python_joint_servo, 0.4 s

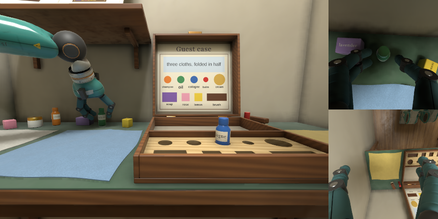R joints 159 17 67 100 42 115 -15, 283 -420 371, 0 0 -100, 0 100 0, 126, tips 0 -75 146, 12 74 147, -12 74 147. L joints 102 72 -67 101 -118 69 -31, 669 234 45, 57 0 -82, 0 -100 0, 43, tips 0 31 146, 12 -30 147, -12 -30 146. Torso joints 339. Base. Head 0 7. Camera 182 0 122, 99 0 -12, 0 -100 0
right.servo_j([2.780, 0.292, 1.169, 1.747, 0.727, 2.012, -0.264])
right.gripper.move(0.126)
right.move_thumb(0.000, -0.075, 0.146)
right.move_index(0.012, 0.074, 0.147)
right.move_middle(-0.012, 0.074, 0.147)
left.servo_j([1.782, 1.255, -1.162, 1.770, -2.065, 1.204, -0.538])
left.gripper.move(0.043)
left.move_thumb(0.000, 0.031, 0.146)
left.move_index(0.012, -0.030, 0.147)
left.move_middle(-0.012, -0.030, 0.146)
torso.move(0.339)
base.move(0.000, 0.000, 0.000)
head.move(-0.001, 0.119)

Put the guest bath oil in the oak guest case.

right.servo_j([2.781, 0.292, 1.169, 1.746, 0.726, 2.012, -0.264])
left.servo_j([1.785, 1.242, -1.162, 1.744, -2.066, 1.197, -0.551])
head.move(-0.002, 0.120)
